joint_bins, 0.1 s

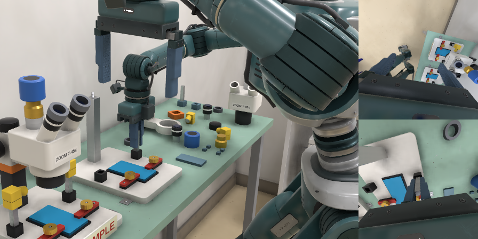R joints 73 31 -88 100 -105 86 90, 437 -99 46, 0 0 -100, -35 -94 0, 11. L joints 151 76 -118 113 -64 112 -71, 329 366 351, 1 0 -100, 94 -35 1, 110. Torso joints 360. Base. Camera 175 1018 541, 12 -93 -35, -99 -15 4

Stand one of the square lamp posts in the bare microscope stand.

128 128 128 128 128 128 128 51 128 128 128 128 128 128 128 255 128 128 128 128
